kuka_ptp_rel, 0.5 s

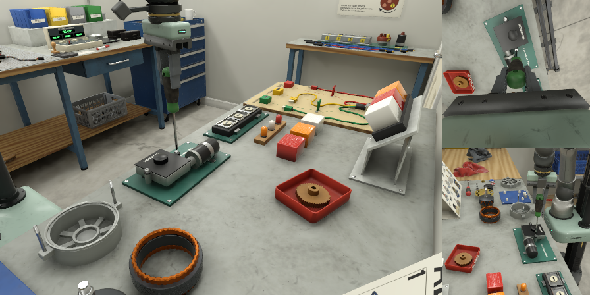R joints -57 17 -3 72 1 91 -22, 331 416 232, 0 0 -100, -97 23 0, 31. Torso joints 365. Base. Camera 784 -44 415, -50 72 -48, 82 57 0

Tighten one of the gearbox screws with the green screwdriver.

PTP_REL {A1 4.32, A2 0.26, A3 6.12, A4 -0.27, A5 -2.25, A6 -0.09, A7 -59.57}
GRIP(21.7)
